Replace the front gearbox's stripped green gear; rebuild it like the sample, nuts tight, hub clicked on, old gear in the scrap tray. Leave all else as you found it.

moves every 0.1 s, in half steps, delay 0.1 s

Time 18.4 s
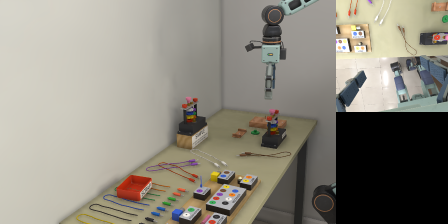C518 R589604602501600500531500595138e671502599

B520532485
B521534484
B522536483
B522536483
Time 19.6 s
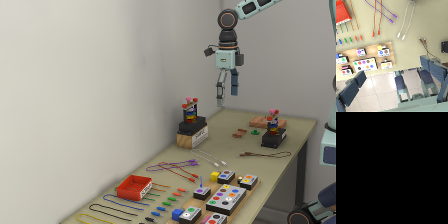C518 R548604586501600500545500589138e628502571

B516526488
B514523489
B512520490
B510516492
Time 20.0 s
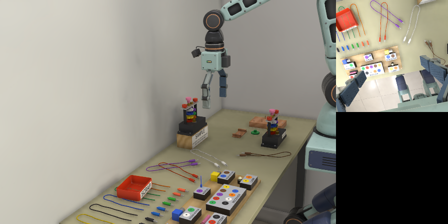C518 R537604583501600500549500587138e617502565

B508512494
B506509496
hold
hold
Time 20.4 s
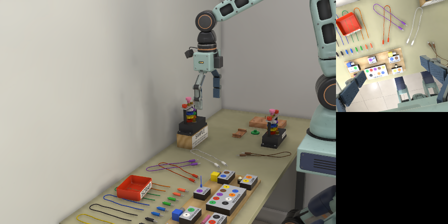C518 R531604582501600500550500586138e611502562

hold
hold
hold
R524506528500516500460
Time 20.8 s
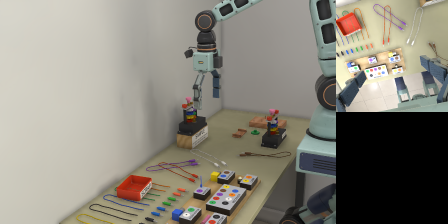C518 R531604582501600500550500586138e611502562

R547510557500534502460
R561512571500544502460
R566514576502546500461
R570516581500548500500
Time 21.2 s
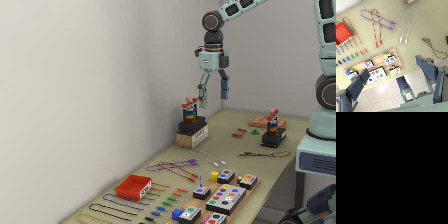C518 R540606591500600500567501574116e615501562

R570516581500550500500
R571516583500550498500
R571516583500550498500
R571516583502550498500
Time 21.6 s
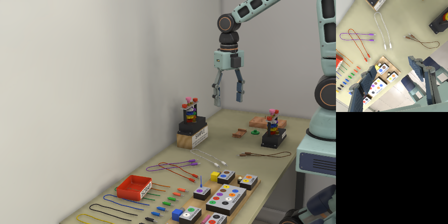C518 R555609609500600499590501544090e620500563

R570516581502548498500
R566514576500546500500
R563514573500546500500
R554512564502540498500
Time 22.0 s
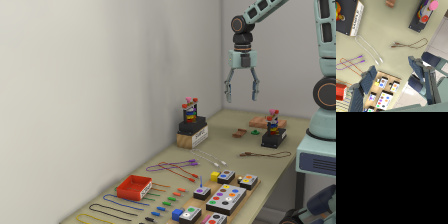C518 R570613627499600499600501508090e619501567

R551512559502536498500
R542510550502530498500
R534508540500524500500
R522504528500516500500
